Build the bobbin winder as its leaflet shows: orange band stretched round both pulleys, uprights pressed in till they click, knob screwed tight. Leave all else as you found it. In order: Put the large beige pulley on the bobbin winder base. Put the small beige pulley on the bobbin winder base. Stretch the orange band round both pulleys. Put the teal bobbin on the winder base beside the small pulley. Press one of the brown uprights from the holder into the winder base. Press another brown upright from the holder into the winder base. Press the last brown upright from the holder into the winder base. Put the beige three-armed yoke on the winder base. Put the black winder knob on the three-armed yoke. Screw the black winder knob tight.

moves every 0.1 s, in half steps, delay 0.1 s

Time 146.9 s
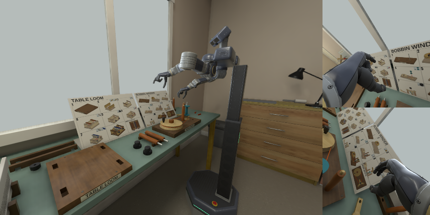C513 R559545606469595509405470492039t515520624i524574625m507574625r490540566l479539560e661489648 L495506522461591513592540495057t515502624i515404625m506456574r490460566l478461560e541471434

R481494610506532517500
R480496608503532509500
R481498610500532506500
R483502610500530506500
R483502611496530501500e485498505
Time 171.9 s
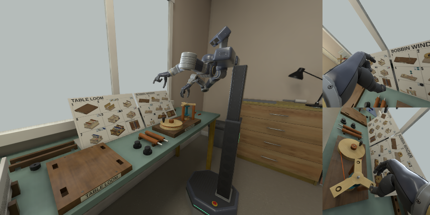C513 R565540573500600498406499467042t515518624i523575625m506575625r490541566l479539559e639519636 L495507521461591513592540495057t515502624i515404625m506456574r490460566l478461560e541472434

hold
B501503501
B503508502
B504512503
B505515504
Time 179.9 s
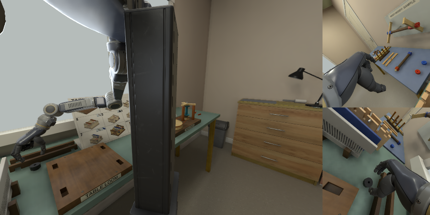C513 R344591379500600500434500425052t515513624i523580625m506580625r490541566l479539559e429529431 L343507269459591494584540536057t515502624i515404625m506456574r490460566l478461560e423471211

Re499502498
R502498499
hold
hold
hold
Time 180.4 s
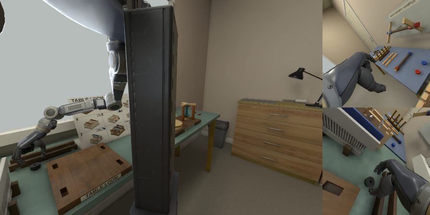C513 R343594379500600500434500425052t515513624i523580625m506580625r490541566l479539559e429530430 L343507269459591494585540536057t515502624i515404625m506456574r490460566l478461560e423471211

hold
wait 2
R501514502498500501500
R501528504
R501534502
R501532502
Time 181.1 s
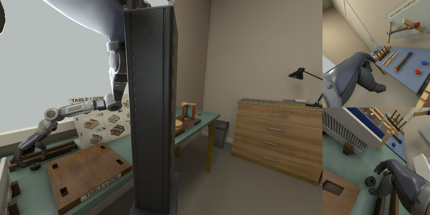C513 R343596379500600500434500425052t515513624i523580625m506580625r490541566l479539559e429531429 L343507269459591494584540536057t515502624i515404625m506456574r490460566l478461560e423471211

R503526501
R503518501500500500500t500505500i500496500m500496500
R504512501i500495500m500495500
R502506499t500505500i500495500m500495500
Rt500504500i500495500m500495500
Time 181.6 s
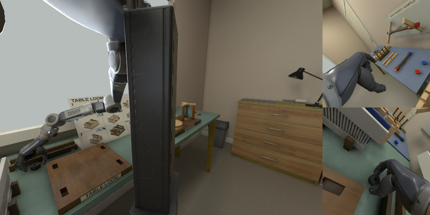C513 R343604379500600500434500425046t515517624i523577626m506577625r490541566l479539559e429533426 L343507269459591494585540536057t515502624i515404625m506456574r490460566l478461560e423471211

R503498501t500504500i500495500m500495500
Rt500504500i500495500m500495500
Rt500504500i500495500m500495500
Rt500499500i500497500m500498500
Rt500505499i500498499m500498499
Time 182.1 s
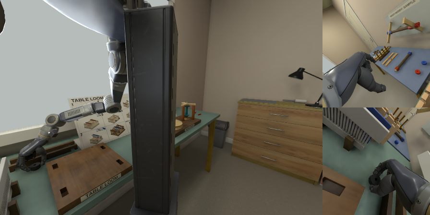C513 R343604379500600500434500425036t515521624i524571626m506571626r490541566l479539559e429533426 L343507269459591494585540536057t515502624i515404625m506456574r490460566l478461560e423471211

Rt501511498i500496499m500496498r500500497l500501498
Rt501516497i499494499m500494498l501500497
Ri499494499r500500497l501500497
Rt501515497i499492498m500493498r500500497l501501497
R503496501l500500498
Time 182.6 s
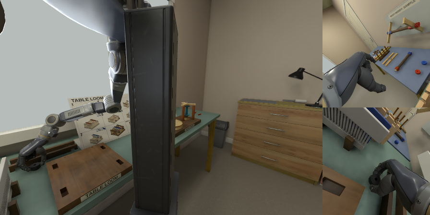C513 R343604379500600500434500425033t515522624i524570626m506570625r490540563l479539557e429533426 L343507269459591494585540536057t515502624i515404625m506456574r490460566l478461560e423471211

R503486501r500500497l500500498
R503472501r500500497l500500498
R503464501e497486516
R503460501r500501498l500501498e495482516
R503446501e496482518
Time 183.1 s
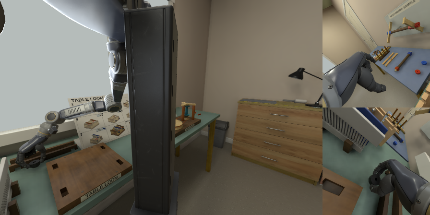C513 R343599379500600500434500425033t515522624i524569625m507570625r491540559l479540553e429532428 L343507269459591494585540536057t515502624i515404625m506456574r490460566l478461560e423471211

R502430499e495478521
R502414499r499501499l500501499e491472524
R503404501e490468527
R503400501e487464524
R503400501t502515497r500501499l500501499e484460522
